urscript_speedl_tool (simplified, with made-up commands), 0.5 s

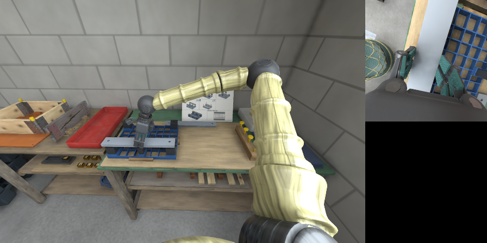R -231 495 534, -31 95 1, 3 0 100, 57. Base. Head -31 35. Camera 627, 0 57 82, 100 0 0

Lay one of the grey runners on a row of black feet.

speedl(in_tool([-0.017, -0.001, 0.025, 0.00, 0.00, 0.01]), a=5)
rq_move(143)
set_base([0.000, 0.000, 0.000])
set_head([0.00, 0.00])
